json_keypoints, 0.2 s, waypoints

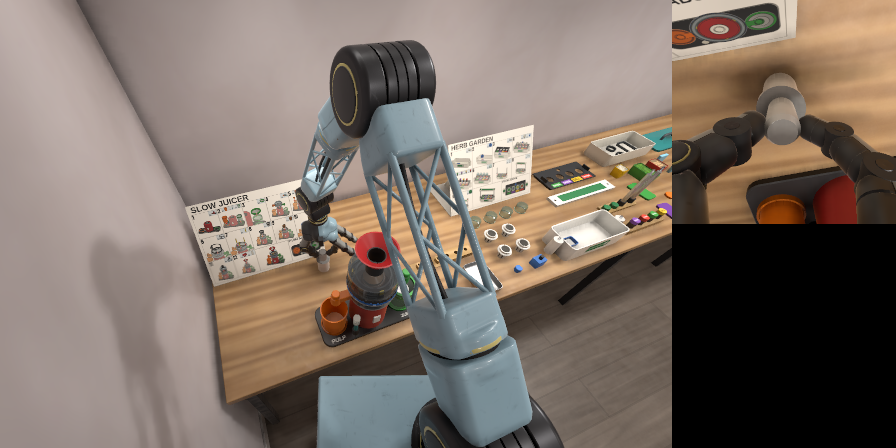R 640 243 104, 1 -5 -100, 12 -99 5, 23, tips 0 -26 175, 30 117 164, 0 21 178, -30 113 167. Base. Camera 18 203 984, 65 -1 -76, -1 -100 0
{"arm": {"points": [639.3, 249.5, 223.6, 637.8, 264.7, 102.6, 643.0, 221.8, 104.9], "thumb": [0.0, -25.9, 175.3], "index": [30.3, 116.6, 163.8], "middle": [0.0, 20.7, 177.6], "ring": [-30.3, 113.1, 166.6]}, "base": [0.0, 0.0, 0.000]}

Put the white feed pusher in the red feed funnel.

{"arm": {"points": [639.4, 249.7, 225.4, 638.8, 257.4, 104.8, 642.2, 229.4, 106.3], "thumb": [0.0, -12.3, 170.7], "index": [30.3, 108.6, 169.8], "middle": [0.0, -1.1, 168.8], "ring": [-30.3, 110.1, 168.6]}, "base": [0.1, 0.0, 0.000]}
